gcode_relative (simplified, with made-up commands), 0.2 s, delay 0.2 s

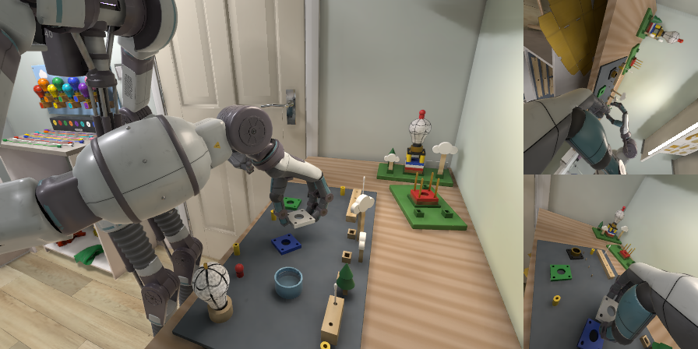R 556 -162 82, 1 1 -100, 81 59 1, 48, tips 22 23 153, 30 91 155, 6 92 154. L 318 127 146, 30 -72 62, -69 29 66, 119, tips 21 14 152, 30 -130 154, 6 -130 154. Base. Camera 632 -689 415, -26 88 -40, 96 25 -7

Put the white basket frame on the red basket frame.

T1 G91 G1 X33.8 Y24.2 Z20.9 A0.3 B0.3 C-3.5 S33.3
